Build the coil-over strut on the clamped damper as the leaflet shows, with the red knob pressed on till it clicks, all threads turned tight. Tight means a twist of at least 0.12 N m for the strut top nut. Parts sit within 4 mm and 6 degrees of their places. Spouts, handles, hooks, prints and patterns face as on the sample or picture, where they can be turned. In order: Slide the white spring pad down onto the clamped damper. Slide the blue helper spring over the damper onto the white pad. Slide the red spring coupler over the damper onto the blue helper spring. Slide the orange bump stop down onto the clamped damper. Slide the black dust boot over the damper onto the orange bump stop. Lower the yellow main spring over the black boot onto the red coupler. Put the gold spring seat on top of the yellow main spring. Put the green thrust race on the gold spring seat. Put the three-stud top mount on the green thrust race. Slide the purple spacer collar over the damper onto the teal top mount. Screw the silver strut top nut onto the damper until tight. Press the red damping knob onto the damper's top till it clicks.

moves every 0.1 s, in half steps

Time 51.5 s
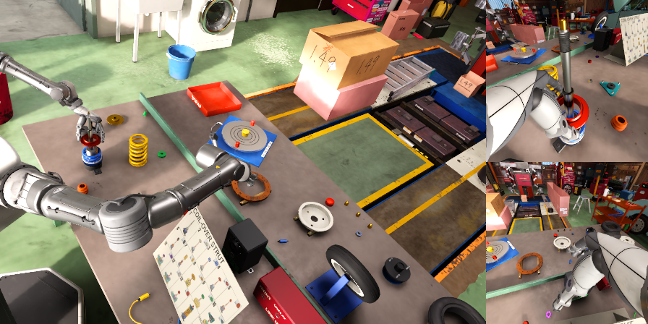C543 R540734477493587549600504506104t509490633i525612635m507613635r489613631e470684377 L391806567508586450402499481054t511497634i518403636m507452568r489453560e283726577

L498550498t502467498
L498534498t502467498
L498528498t502467498
L498524498t502467498e510512501
L498522500t502467498
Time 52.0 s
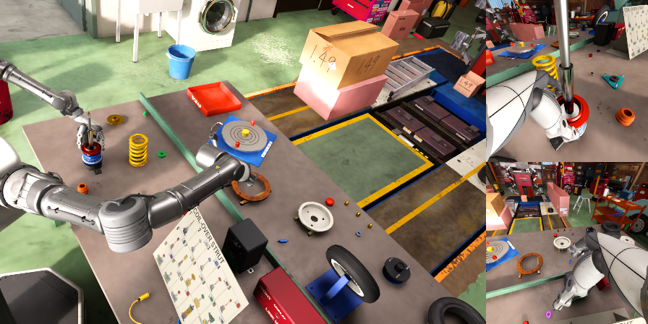C543 R540734477493587549600504506104t509490633i525612635m507613635r489613631e470684377 L392816567509587451402499481054t511497634i518403636m507452568r489453560e285733577

L498516500t502467498
L498510498t503467498
L496504498t501483500i499516500
Lt500501500i500501500
Li500499500
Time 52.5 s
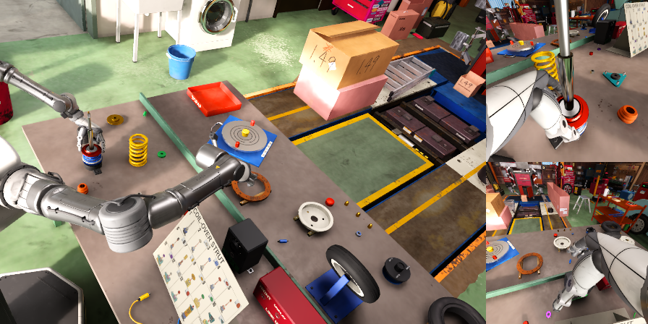C543 R540734477493587549600504506104t509490633i525612635m507613635r489613631e470684377 L391819567509587451402499481055t511498634i517402636m507452568r489453560e285734577

L498498498
Lt500499500i501500500
Lt500501500i501499500
Lt499504500i500495500m500500501
Lt499505500i499494500m500501506r500502505
Lr501503507
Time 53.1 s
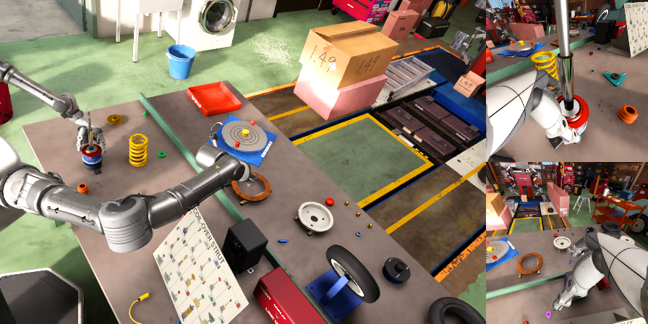C543 R540734477493587549600504506104t509490633i525612635m507613635r489613631e470684377 L391819567509587451402499481063t510503634i518395636m507452570r489454561e285734577

Lt500501500i499499500m500500507r501503507
Li499500500m500500506r500501506
Lm500500505r500500504
hold
Lm500500502
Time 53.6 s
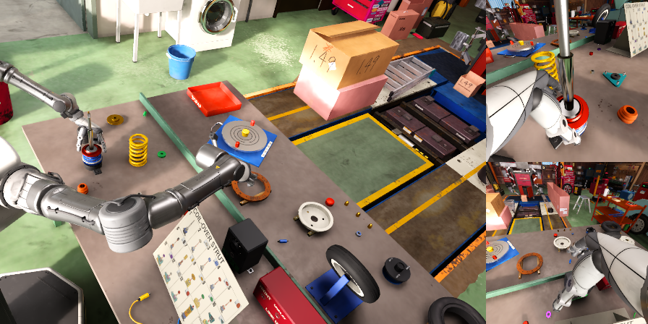C543 R540734477493587549600504506104t509490633i525612635m507613635r489613631e470684377 L391819567509587451402499481065t510504634i516394636m507453579r489456571e285734577

hold
L498496500
L496490502
L493480507
L487470513
L476464518
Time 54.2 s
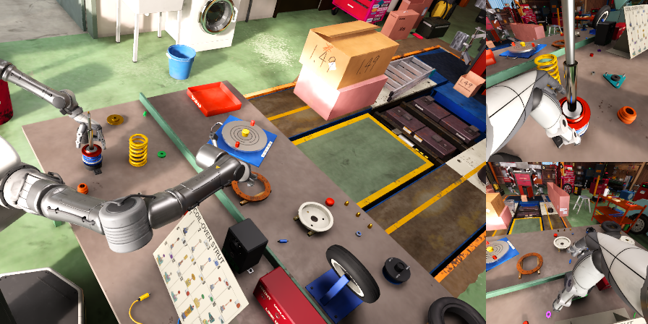C543 R540734477493587549600504506104t509490633i525612635m507613635r489613631e470684377 L390815569509587451402499481065t510504634i516394636m507453580r489456571e284733577

L462462522
L448464519t501497500i500503500
L433464513t501494500i500506500e443478488
L426468499t502491500i500509500e438474484
L424476479t502490500i500510500e434476478
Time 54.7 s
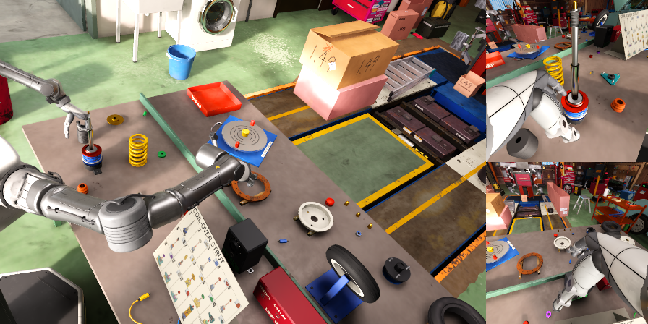C543 R540734477493587549600504506104t509490633i525612635m507613635r489613631e470684377 L377807573509587451402499481056t511498634i516400636m507453580r489456571e270727574

L432488458t502490500i500511500e440478478
L448496439t502489500i500510500e452478481
L470502425t500493500i500506500m500500499e479476490
L494510416t500501500i500499500m499500500e502482500
L515518412t500501500i500501500e519498508
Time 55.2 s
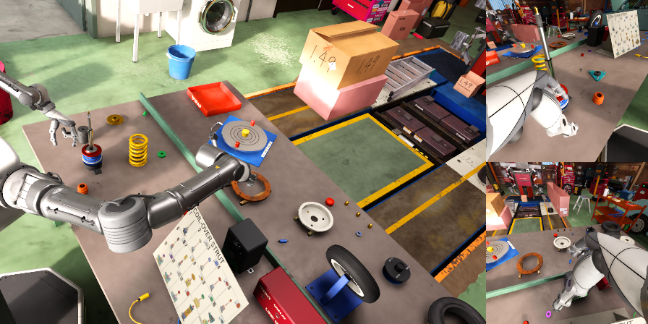C543 R540734477493587549600504506104t509490633i525612635m507613635r489613631e471685377 L367807555509587451402499481039t512487634i516411636m506453580r489456571e260721570

L536526412t500499500i500504500e530532515
L550532417t501485499i501517498m501500498r500500498
L561538426500500496500t500501500i500501500m501500500r500500501
L566544439t500501500r500500501
L566542451t499505500
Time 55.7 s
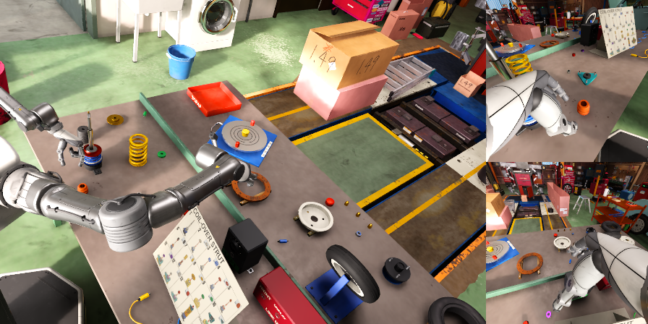C543 R540734477493587549600504506104t509490633i525612635m507613635r489613631e471684377 L381816537509587451402500482035t513485634i517415636m507453580r489456571e269740573

L557538462
L546532473
L532524483
L521514490
L510506495
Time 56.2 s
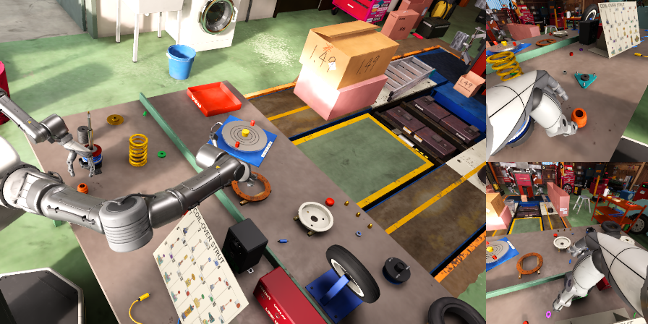C543 R540734477493587549600504506104t509490633i525612635m507613635r489613631e471684377 L391823531509586451402500481035t513484634i516414636m507453580r489456571e278755572

L502502498
hold
hold
hold
L500504496
L501512490
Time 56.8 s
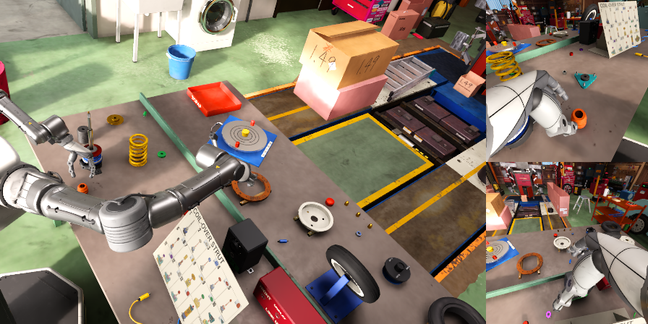C543 R540734477493587549600504506104t509490633i525612635m507613635r489613631e471684377 L392824531510587451402500481035t513485634i516414636m507453580r489456571e279756572

L500524484
L502536478
L502542476
L502542478
L500534484
